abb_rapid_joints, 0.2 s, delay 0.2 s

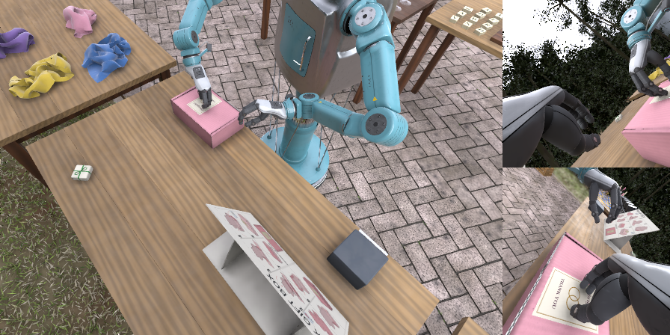R joints 75 23 -84 79 93 -53 -45, 503 -13 873, 6 0 -100, -3 100 -1, 31, tips 15 24 125, 21 70 125, 4 70 125. L joints 53 65 -104 133 -58 -70 112, 426 194 930, 74 -16 -66, -64 14 -75, 21, tips 15 -29 124, 21 -65 126, 4 -65 125. Torso joints 316. Base. Camera 729 799 1669, -27 -48 -83, -90 43 4
T_ROB_R: MoveAbsJ [74.8,22.6,-83.9,78.6,93.2,-53.0,-45.4], vmax, fine, tool0;
T_ROB_R: g_MoveTo 31.0;
T_ROB_R: Set_thumb [15.2,23.8,124.7];
T_ROB_R: Set_index [21.0,69.9,125.5];
T_ROB_R: Set_middle [4.0,69.8,125.3];
T_ROB_L: MoveAbsJ [52.7,64.6,-103.9,133.2,-57.8,-69.8,111.7], vmax, fine, tool0;
T_ROB_L: g_MoveTo 20.7;
T_ROB_L: Set_thumb [15.3,-29.1,124.1];
T_ROB_L: Set_index [21.5,-64.8,125.6];
T_ROB_L: Set_middle [4.1,-64.7,125.0];
Set_torso [316.4];
Set_base [0.0,0.0,0.0];

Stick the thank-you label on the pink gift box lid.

T_ROB_R: MoveAbsJ [74.4,26.5,-84.7,86.5,90.0,-52.0,-40.3], vmax, fine, tool0;
T_ROB_R: g_MoveTo 31.1;
T_ROB_R: Set_thumb [15.3,23.9,124.7];
T_ROB_R: Set_index [20.9,70.1,125.0];
T_ROB_R: Set_middle [4.1,70.3,125.8];
T_ROB_L: MoveAbsJ [52.7,64.7,-103.9,133.1,-57.8,-69.7,111.8], vmax, fine, tool0;
T_ROB_L: g_MoveTo 20.8;
T_ROB_L: Set_thumb [15.3,-28.7,124.2];
T_ROB_L: Set_index [21.5,-65.1,125.7];
T_ROB_L: Set_middle [4.1,-64.6,125.0];
Set_base [0.1,-0.1,0.0];
